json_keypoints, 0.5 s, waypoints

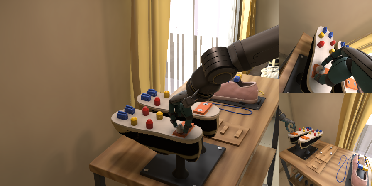R 480 226 182, -1 0 -100, 92 -39 -1, 15, tips 15 20 104, 16 58 106, 5 38 53. Base. Camera 168 876 612, 50 -76 -42, -85 -53 -6
{"arm": {"points": [480.9, 225.6, 302.4, 463.6, 232.7, 182.5, 496.1, 218.9, 182.2], "thumb": [14.9, 19.8, 104.2], "index": [15.6, 58.0, 105.7], "middle": [5.1, 37.7, 53.0]}, "base": [0.0, 0.0, 0.000]}

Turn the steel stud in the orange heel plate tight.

{"arm": {"points": [479.6, 226.8, 302.1, 464.3, 215.5, 182.3, 493.6, 236.7, 182.0], "thumb": [13.9, 19.6, 104.2], "index": [12.7, 59.7, 104.7], "middle": [5.1, 36.2, 61.7]}}
